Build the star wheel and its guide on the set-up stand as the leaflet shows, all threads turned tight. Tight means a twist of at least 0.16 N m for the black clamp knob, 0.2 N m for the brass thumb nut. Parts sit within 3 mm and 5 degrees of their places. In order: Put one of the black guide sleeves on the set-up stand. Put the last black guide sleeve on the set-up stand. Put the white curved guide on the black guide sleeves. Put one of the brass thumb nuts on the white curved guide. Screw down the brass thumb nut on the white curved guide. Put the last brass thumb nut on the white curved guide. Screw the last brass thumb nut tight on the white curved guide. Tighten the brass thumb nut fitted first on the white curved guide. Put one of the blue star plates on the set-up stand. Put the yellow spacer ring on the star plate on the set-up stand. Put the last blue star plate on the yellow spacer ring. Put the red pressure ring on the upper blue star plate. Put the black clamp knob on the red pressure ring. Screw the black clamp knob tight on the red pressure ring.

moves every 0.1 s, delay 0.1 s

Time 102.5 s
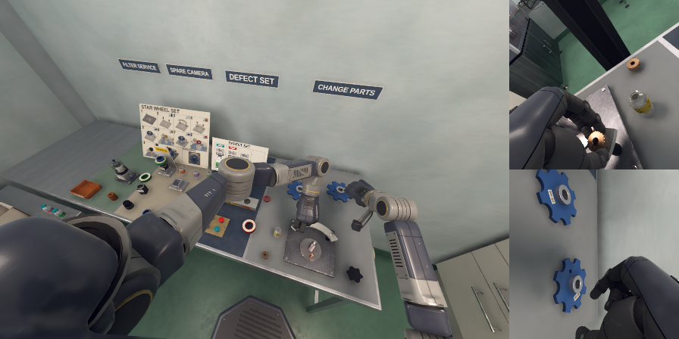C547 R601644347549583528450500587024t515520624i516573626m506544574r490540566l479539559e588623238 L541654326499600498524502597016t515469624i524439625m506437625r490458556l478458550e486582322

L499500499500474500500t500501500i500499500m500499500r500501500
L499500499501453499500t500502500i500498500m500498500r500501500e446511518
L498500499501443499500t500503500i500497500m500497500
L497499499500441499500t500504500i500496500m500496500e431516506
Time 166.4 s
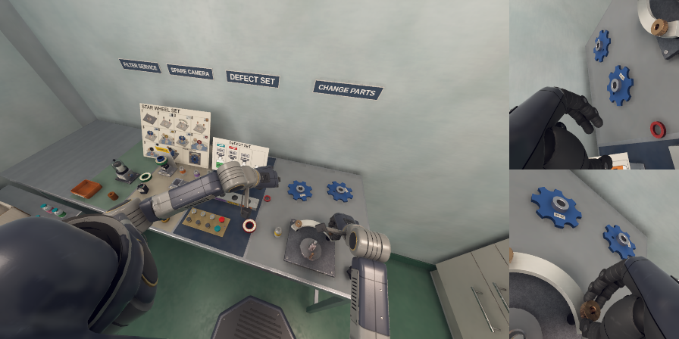C547 R572655317500600501538499592017t514531624i523562625m506562625r490540558l479539553e549634221 L509629355493583556401500487035t515478625i524428625m507428625r490460566l479461560e415604305

R500500499500537499500r500501499l500501499
R500500499499538499500
R501499500499538499500
R501498500500526499500r500502499l500501499
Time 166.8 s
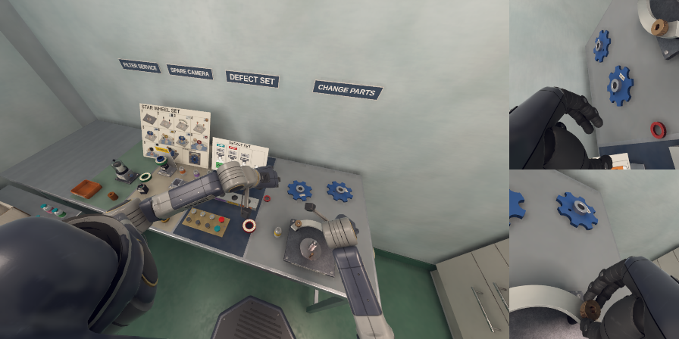C547 R572655317501600501582499558016t514531624i524563625m506563625r490541557l479541552e566633227 L509629355492582556401500487035t515478625i524428625m507428625r490460566l479461560e414604305

hold
R501499499500502500500
hold
hold
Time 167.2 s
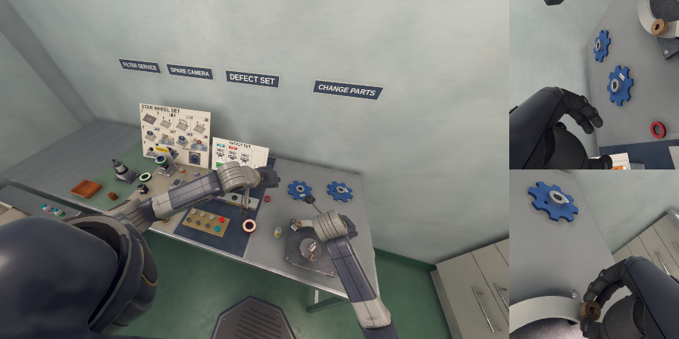C547 R572655317501600501590498544016t514531624i523562625m506563625r490543556l478541551e571631234 L509629354493582556401500487035t515478625i524428625m507428625r490460566l479461560e415604305

R501499499500499500500t503517495i499493498m500492497
R501499499500495500500t501507498i500497499m500497499
R501499499499482500500t500499500i500501500m500501500
R500500498499469500500t500499500i500502500m500502500
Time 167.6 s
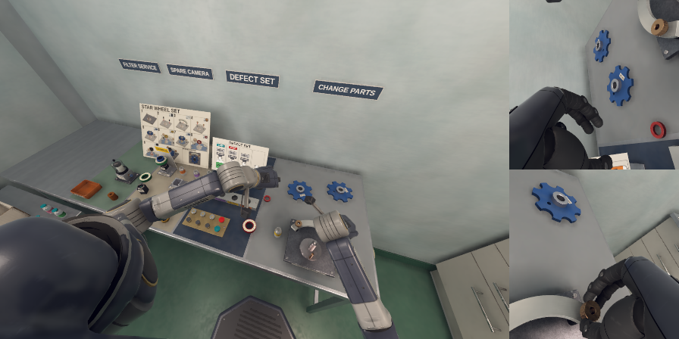C547 R572655317501600501587499549018t514530624i524562625m506563625r490543556l478541551e571631233 L509629354493583556401500487035t515478625i524428625m507428625r490460566l479461560e415604305

R500500498500463500500t499498500i500503500m500504500
R500499499501462500500t499497500i500504500m500505500
R499498500501462500500t500495500i500505500m500505500r500500503l500500502
R500499500501462500500t501496500r500499504l500499503
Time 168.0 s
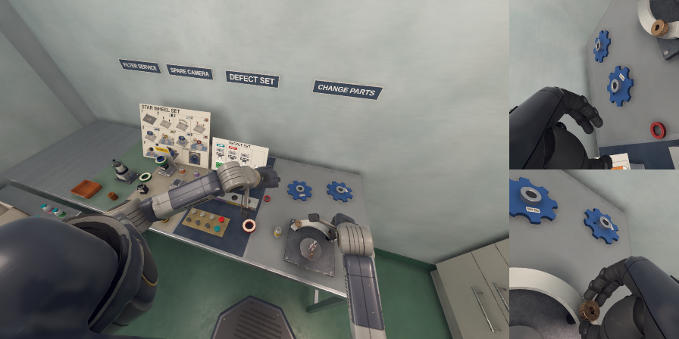C547 R572655317500600501549499587025t514527624i524567625m506567625r490543556l478541551e554634222 L509629355493582556401500487035t515478625i524428625m507428625r490460566l479461560e414604305

R501500499501457500500t501498500r500498507l501498506
R501501499500450499500l500499503e546498503
R501500498500444500500r499500503
R501501497500441500500r500500502l500500502
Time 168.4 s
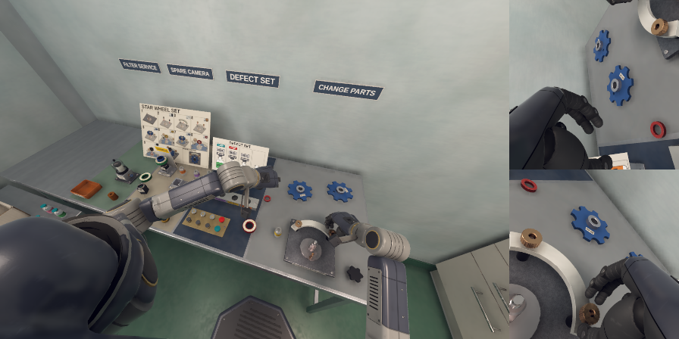C547 R572655317500600501483499599031t515524624i524570625m506570625r490541563l478540556e559634222 L509629355493583556401500487035t515478625i524428625m507428625r490460566l479461560e415604305

R500500498500440501500r500500502
R500499499500440501500r500499503l501499503
R499499499500440501500t500504500i500496500m500496500
R499499499500440500500
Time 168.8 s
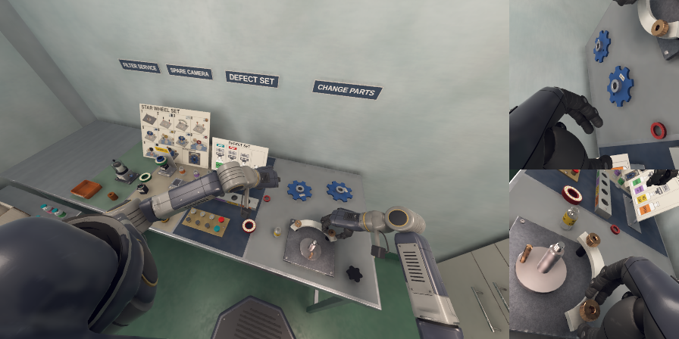C547 R572655317499600501413498549031t515524624i524570625m506570625r490540566l479539559e590623231 L509629355492582556401500487035t515478625i524428625m507428625r490460566l479461560e414604305

R499499499500441500500t500504500i500496500m500496500l500500501
R499499499500441500500t500504500i500496500m500496500
R499499499500472500500t500504500i500496500m500496500e506481528
R499499499500520500500t500499500i500498500m500499500
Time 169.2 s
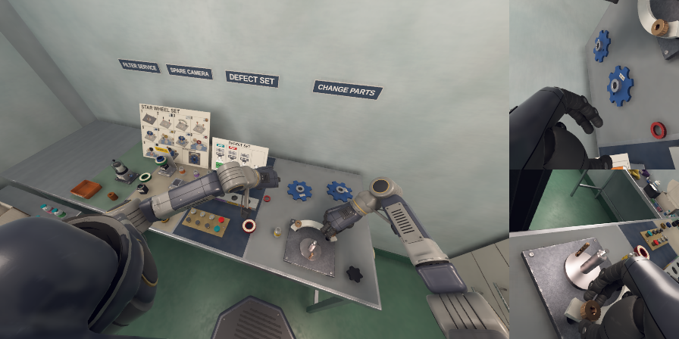C547 R572655317499600499406498467021t515528624i524565625m506564625r490540566l478539560e602609252 L509629354492582556401500487035t515478625i524428625m507428625r490460566l479461560e414604305

R500500498500550500500t501508498i499498499m500498499r500500499l501500499
R500499497501559500500t502516495i499494498m500495497r500500497l501500497
R500499498501560500500t503521493i499492497m500492496e469534449
R499499499500560500500r500500497l501500497
